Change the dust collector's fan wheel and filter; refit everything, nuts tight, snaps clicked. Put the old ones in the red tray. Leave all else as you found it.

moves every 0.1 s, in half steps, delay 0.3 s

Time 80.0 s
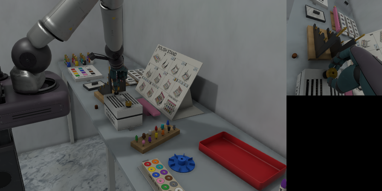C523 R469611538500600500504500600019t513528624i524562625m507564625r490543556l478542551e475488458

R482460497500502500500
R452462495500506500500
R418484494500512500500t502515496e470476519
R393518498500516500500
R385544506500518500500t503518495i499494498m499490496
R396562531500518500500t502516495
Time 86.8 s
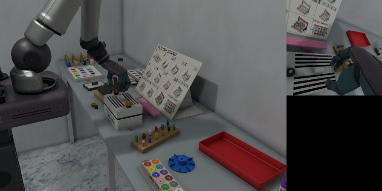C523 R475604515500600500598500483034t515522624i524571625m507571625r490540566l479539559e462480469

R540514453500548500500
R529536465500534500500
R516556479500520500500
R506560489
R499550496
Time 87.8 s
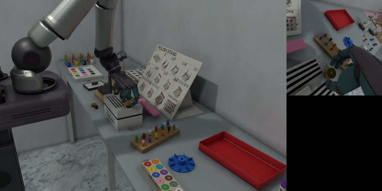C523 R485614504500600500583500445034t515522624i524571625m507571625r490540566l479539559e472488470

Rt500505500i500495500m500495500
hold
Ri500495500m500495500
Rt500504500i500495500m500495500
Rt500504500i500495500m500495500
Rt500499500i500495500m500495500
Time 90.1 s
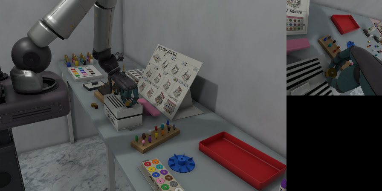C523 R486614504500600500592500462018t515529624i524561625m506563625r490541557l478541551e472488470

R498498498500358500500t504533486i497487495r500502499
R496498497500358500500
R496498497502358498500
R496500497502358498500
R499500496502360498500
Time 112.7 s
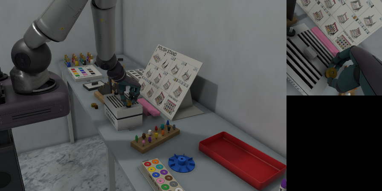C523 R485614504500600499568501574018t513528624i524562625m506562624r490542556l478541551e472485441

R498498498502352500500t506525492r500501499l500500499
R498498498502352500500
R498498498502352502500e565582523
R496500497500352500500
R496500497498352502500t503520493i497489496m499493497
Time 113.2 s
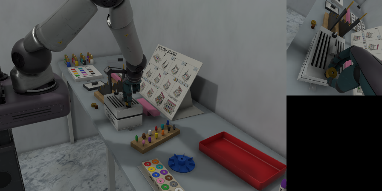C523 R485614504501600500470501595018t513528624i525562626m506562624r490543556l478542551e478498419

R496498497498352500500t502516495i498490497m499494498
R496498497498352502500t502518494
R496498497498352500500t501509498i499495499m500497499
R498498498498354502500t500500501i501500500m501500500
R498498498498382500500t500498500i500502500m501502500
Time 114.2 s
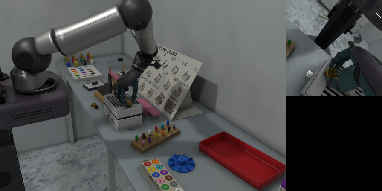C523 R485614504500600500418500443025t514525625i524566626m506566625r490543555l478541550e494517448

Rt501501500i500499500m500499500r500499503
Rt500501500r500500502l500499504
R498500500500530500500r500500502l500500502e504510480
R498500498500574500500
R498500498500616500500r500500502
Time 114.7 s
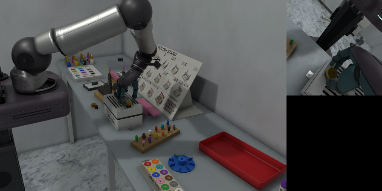C523 R485614504500600500419500442031t515524624i524570626m506569625r490541562l479539558e494516449

R501498496502638500500r500500502
R500498498502646500500
R500498498502648500500
R498498498502650500500
R498498498502650500500
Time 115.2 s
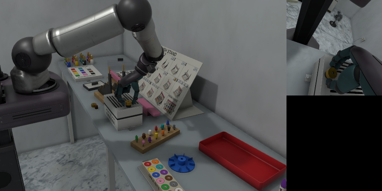C523 R485614504501600500400501499030t515524624i524570625m506570625r490541565l478539559e493516439

R498498498502650500500
R498498498502648500500
R498498498502648500500
R498498500502650500500
R498500500500650500500
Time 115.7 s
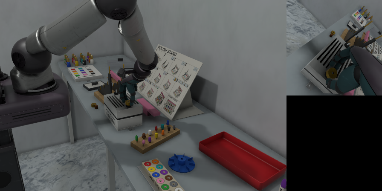C523 R485614504500600499448501586030t515524624i524570625m506570625r490541566l478539559e483506420

R498500498500650498500e468424616
R501498496498648498500
R501498494498650498500e487462644
R502498492498648498500
R500498492496650497500e505502635
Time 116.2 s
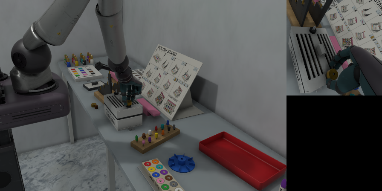C523 R485614505498600501548500588031t515524625i524570625m506570625r490541566l478539559e473489429

R498500491496648497500e511518624
R495500495496648499500e518530609
R493500497496648499500
R493498497498648502500
R492498498498648502500
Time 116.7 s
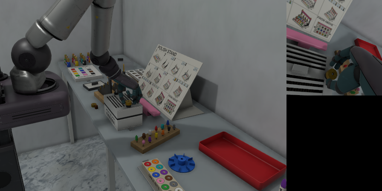C523 R486614504500600502600500503031t515524625i524570625m506570625r490541566l478539559e472486455

R494498499500648502500e534552537
R494500499500648502500
R496500499500648502500
R496500499500648502500
R498498500500648502500t500502500i500499500m500499500
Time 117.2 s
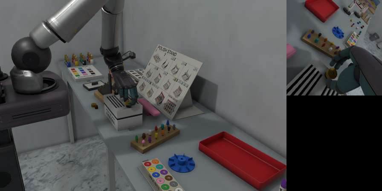C523 R486614504501600501553500415030t515524624i524570625m506570625r490541566l478539559e477493470

R498498500500648502500t500506500i500495500m500495500
R500498498500648502500
R500500498500618502500t500505500i500495500m500495500e527524442
R501500496500574500500t501500500i500495500m500495500
Rt502502499i499500500m499500500
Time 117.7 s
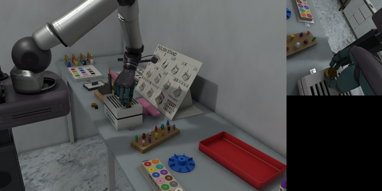C523 R485614504501600500453500412025t514527625i524567625m506567625r490541566l478539559e484501468

Rt502511497i499496499m500496498r500500499l501500499
R498498500502474500500t503521493i498493497m500493496r500500497l501500497e506510503
R498496500500428500500t503526491i498489496m500489495
R498494498500386500500t502521494i499490497m500492497r500500497
R498492498500364500500t501518495i499492498m500493498r500500497l500500498
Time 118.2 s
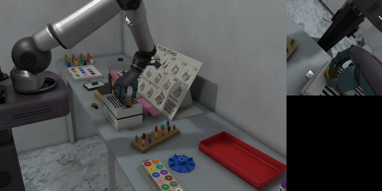C523 R485614504500600500421500439021t514528624i524564625m506564625r490541565l479539559e487504461

R498492498500356500500t501520494i499491497m500492497l500500498e467466545
R498492498498354500500t501522492i498489496m499491496r500500497l500501498
R498492498498354498500t501523492i498488496m499490496r500500497l501501498
R498492498498354498500l500501498
R498492498500354500500r500501497l500501498
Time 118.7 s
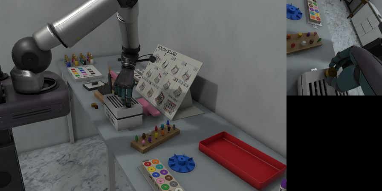C523 R485614504500600501478501402019t515530624i524564625m506563625r490540561l479539555e485503467

R498492498500354500500
R498492498500354500500e469450451
R498492498500354498500t501523492r499501499l500501499e470452435
R498492498500354498500e471456419
R498492498500354498500e472460403
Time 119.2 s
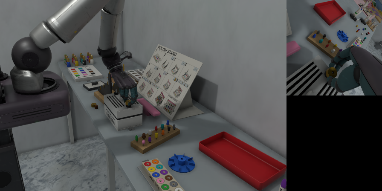C523 R485614504500600500578501438018t515530624i524564625m505563625r490541557l479541552e478494468

R498492500500354498500e474470389
R498492500500354498500e479482376
R498492500500354500500i498490497r500501499e485498367
R498492498500354500500
R498494498502354500500
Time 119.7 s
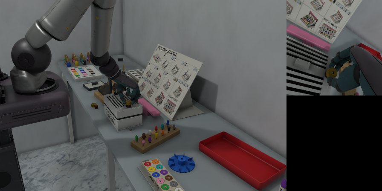C523 R485613504500600500594500534018t513530624i524563625m505563625r490542556l478542551e473486452

R499494496502354498500
R501498494500356500500e535574405
R501498496500356500500e546580442
R502498498500356500500
R500498498502356500500
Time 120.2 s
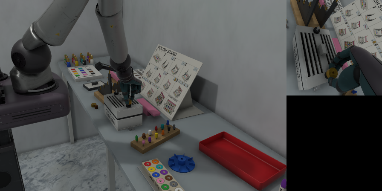C523 R485613504500600500519500598018t512530624i524562625m505563625r490543556l478542551e473489426

R500498498502356502500e565574541
R500498500500356502500
R500498502500356502500
R500498502498356502500
R498498502498384502500
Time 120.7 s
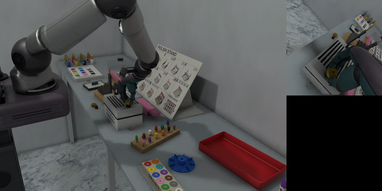C523 R485613503501600500427500568018t512530624i524562625m505563625r490543556l478542551e483505421

R498496502498426502500
Rt505523492m501489495
Rt504519494i498492498m501491496
Rt504516495i499494498m501493496
Rm500493497
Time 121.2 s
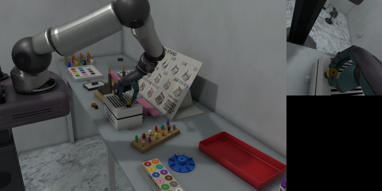C523 R485613504500600500400500494018t512530624i524562625m505563625r490543556l478542551e492513437

R498500500500512500500
R498498500500550500500t502516495
R498496500500594500500
R498494498502628500500
R498492498502642498500t502518494i498491497m500491496
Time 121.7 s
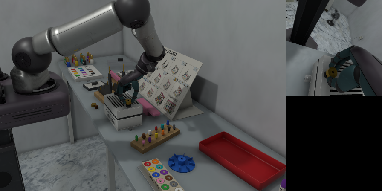C523 R485613504500600500400500495019t514530624i524563625m506564625r490543556l478542551e492514439

R498492498502648500500t502520494i497490497m500490496
R498492500500648500500t502522492i497489496m500489495
R498494500502648500500
R498492500502648500500
R498492500502648498500
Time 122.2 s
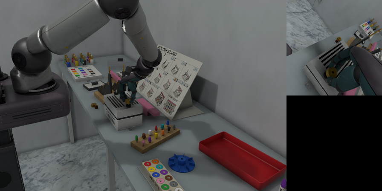C523 R485612504500600500432500574019t514530624i524563625m506564625r490543556l478542551e485506424

R498492498500638498500
R500496498500598498500
R501496496
R501498496
Rt503519494i498491497m499491496
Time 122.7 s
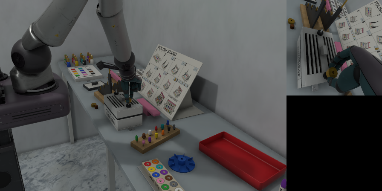C523 R485611504499600500526500597018t513530624i524563625m506564624r490543556l478542551e472490423

Rt503515496i499493498m500492497
hold
R499486496500504500500
R500466492500508500500m500493497
R501458482500520500500
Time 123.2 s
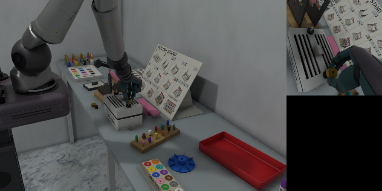C523 R485611504500600500540500592019t514530624i524563625m506564624r490543556l478542551e470486428

R503464472500532500500
R507482465500542500500
R509498461500548500500t501518495i498491498m500492497
R509510461500550500500t502521493i498490497m499490496
R508520461500550500500t502523492i498489496e510504512
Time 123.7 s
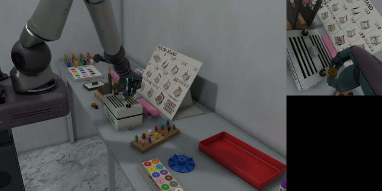C523 R486605501500600500550500586019t514529624i524563625m506564624r490543556l478542551e463481428

R508536459500548500500t502515495i498493497m500492497e533522506
R508552459498548500500e559546499
R508574459498548500500i498493498e588576497
R508592461498548500500t502517495i498492498
R506608467500540500500t502519494i498491497m500491496
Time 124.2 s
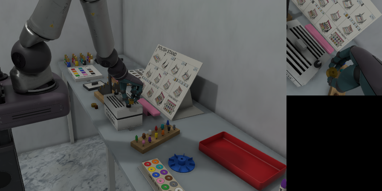C523 R488609493500600501577500564019t513530624i524563625m506564625r490543556l478542551e462479430

R505614476500528500500t502521493i498489497m500490496
R501606486500516498500t502522493m500489496
R497590493t502520494i498490497m500490496e567616499
R497570495t503522492i498489496m499489495e545588498
R498552498t502515496i498492498m499492497e529566497
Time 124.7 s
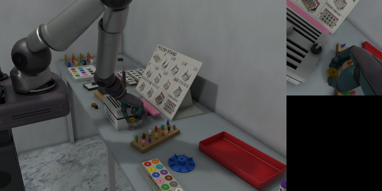C523 R490629486499600501592500540018t513530624i524563625m506564625r490543556l478542551e482500429

R498534500e518542501
Ri498493498e510522502
hold
hold
hold
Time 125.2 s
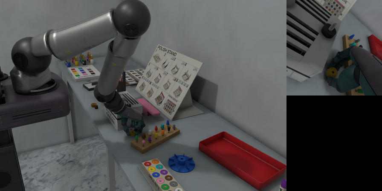C523 R490641486500600500592499538019t513530624i524563625m506564625r490543556l478542551e492518428

Rt501511497i499495498m500494498
Rt500503499i500498499m500498499
Rt500499500i500501500m500501500
Rt500496500i500503500m500503500
Rt500494500i500506500m500505500r500500501
Rt501493500i499507500m501508500r500497503l500500503
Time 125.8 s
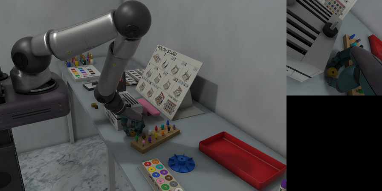C523 R490642486500600500592499538020t513529624i524564625m505564625r490543556l478542551e493519428

Rt502495500m501505500r500498506l501498505
Rt502498500i500502500m501502500l501497504
Rt501500500r500500503l501498504
Rr500500502l500500502
Rr500500502l500500503
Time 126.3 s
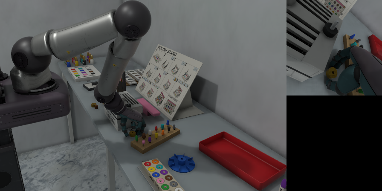C523 R490642486500600500592499538035t514522624i523572625m506572625r490540560l478541555e493519429

Rr500500502
Rr500500502
Rr500500502
Rr500500502
hold
hold
R500498498
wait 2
R498498500
hold
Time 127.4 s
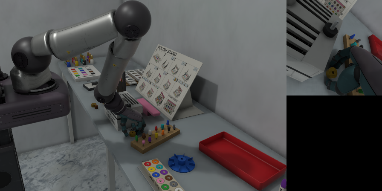C523 R490642486500600500592499538034t515522624i524571625m506571625r490540566l479539559e493519428

hold
R498478500
R498454500
R498424500e457410500
R497406504i500501500m500501500e438386504
R493392513t501506499i499498500m500498500r500500499e422370516
R491384527500498500500t500502500i500498500r500500501e405362531
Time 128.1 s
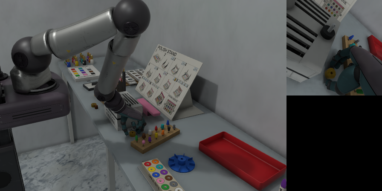C523 R490639486500600500592499538034t515522624i524571625m506571625r490540566l479539559e491516429

R488380542t501508499i499496500m500496500r500500499e389360546
R484382554500496502500t500498500i500501500m500501500r500500501e375366557
R481390568500494502500t500508498i499496499m500496499r500500499l500500499e369380567
R477406575500492500500t499497501i500500501m500501501r500500501l500500501e384408565
R481462566i500500501m500500501e464470550
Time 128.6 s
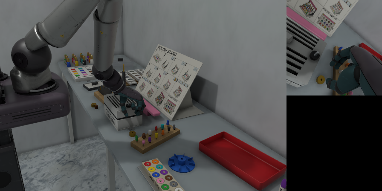C523 R489618489501600500592499539029t515526624i524569625m506569625r490540566l479539559e476490432

R487522546500496500500e549530532
R494564523
R498574508
R498562502
R498548500
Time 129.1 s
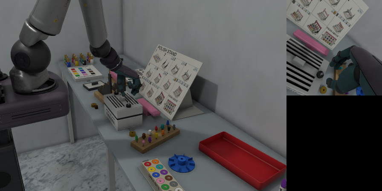C523 R485604503501600500591500543029t515525624i523569626m507569626r490540567l478539560e461476444

R498528500
R498514498
hold
hold
hold
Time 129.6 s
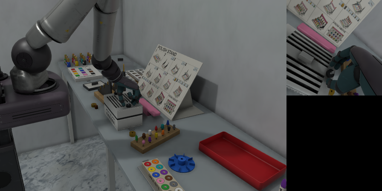C523 R485616504500600500590500543029t515525625i523569626m507569626r490540567l478539560e477489446

hold
Rt500506500i500493500m500494500
hold
Ri500493500m500494500
Rt500505500i500493500m500494500
Rt500505500i500493500m500494500
Rt500500499i500498499m500494499
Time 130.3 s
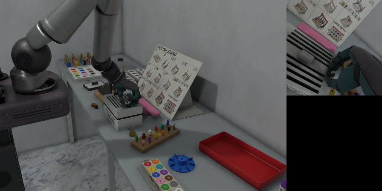C523 R485617504500600500590500543021t515528625i523564626m507565626r490540567l478539560e477490446

Rt501505498i500496498m500498498r500500499l501500499
Rt501510497i499495498m499497498r500500497l501500497
Rm499498498
Ri499496499r500500497
Rt501508498r500500497l500500498
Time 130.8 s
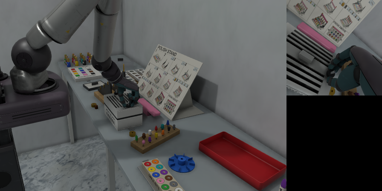C523 R485617504500600500590500543016t514529625i524560626m507560626r490540567l478539560e477490446

Ri499495498m500497499r500500497l500500498
hold
Rr500500497l500501498
R498496498
R498478498
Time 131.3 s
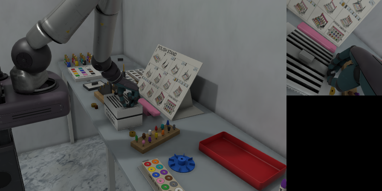C523 R485617504500600500590500543015t514531624i524560626m506561625r490540562l479540556e477490446

R500456498r500501498l500501498
R502432498500498500500e419430485
R507426495500494500500e404424480
R527448485500482500500r500502499
R550484471500470500500
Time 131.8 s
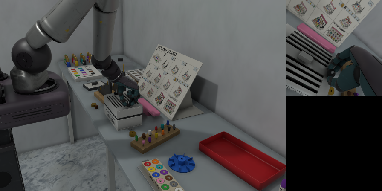C523 R485614504500600500590500543015t514531624i524560626m506561625r490540559l478541554e474487446

R571528461500458500500
R575560457500456500500
R566592462502460500500
R548614471502470500500e605632418
R528624481502482500500e600644436
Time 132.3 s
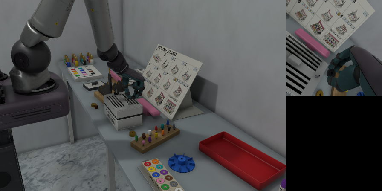C523 R492606501500600500584500555015t514531624i524560626m506561625r490542557l478541552e464479438

R514620490500490498500e586638455
R505602497e564618474
R500582500e548596485
R498560500e532570492
R496544499e522552494
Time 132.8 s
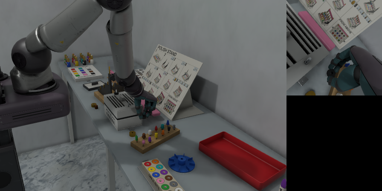C523 R502628495499600500571500571015t514531624i524560626m506561625r490543557l478541552e483503423

R498526500500500500500e513532498
hold
hold
R498500500
hold
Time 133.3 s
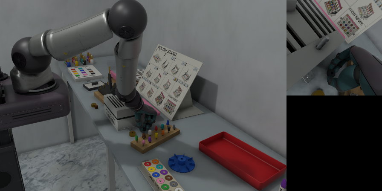C523 R502641495500600500570500571015t514531624i524560626m506561625r490543557l478541552e490518421

hold
Rt501504499i500497499m500498499
Rt500501500i500499500m500499500
Rt500498500i500502500m500502500
Rt500496500i500505500m500505500
Rt500493500i500510500m500509500r500500502l500500502
Ri500508500m500507500r500498503l500499504
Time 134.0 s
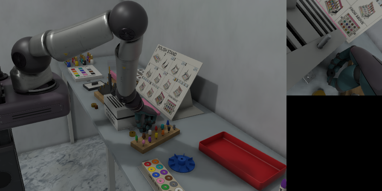C523 R502642495500600500570500571016t514530624i524560626m506561625r490543557l478541552e490519421

Rt501498500r500497504
Ri500501500r500499503l501498505
Rr500500502
Rr500500502
Rr500500502
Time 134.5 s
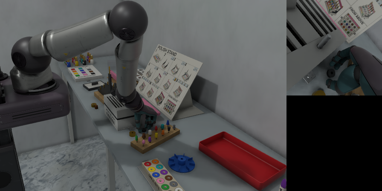C523 R502642495500600500570500571031t514523625i524570626m506569625r490541560l478540555e490519421

Rr500500502l500500501
Rr500500502
Rr500500502
R498496500
R498476500
R498452500
R498422500
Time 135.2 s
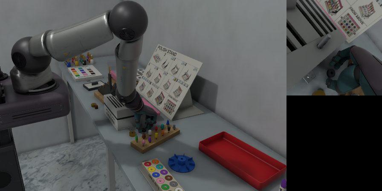C523 R502642495500600500570500571030t515524624i524570626m506570625r490540565l479539560e490519421

R496402501
R493386507500502500500
R485380515500504500500e417370541
R473380534500508500500e409374560
R457390553500512500500
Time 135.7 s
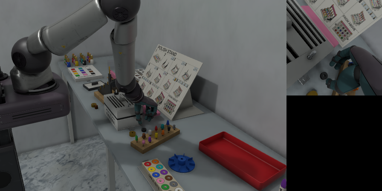C523 R502629495500600500570500571030t515524624i524570626m506570625r490540566l479539560e485507423

R441412574500518500500
R428434590500520500500
R422452599500524500500e443448617
R417460604500524500500e452466611
R417464606500526500500e460478600
